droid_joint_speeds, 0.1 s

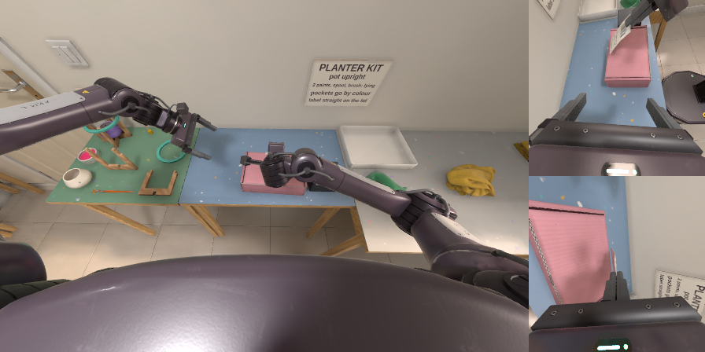R joints 42 30 -66 113 -37 -85 19, 526 -38 182, 77 -6 -64, 64 -4 77, 0. L joints 98 57 -113 87 -42 35 33, 563 198 206, 11 -66 -75, -97 8 -21, 110. Torso joints 769. Base. Head 0 58. Camera 125 2 685, 53 0 -85, 0 -100 0

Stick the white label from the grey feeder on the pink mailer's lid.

[0.31, 0.09, -0.56, -0.10, 0.22, 0.14, 0.26, 1.00, 0.00, 0.00, 0.00, 0.00, 0.00, 0.00, 0.00, 0.00, 0.000, 0.000, 0.000, 0.00, 0.00, 0.00]
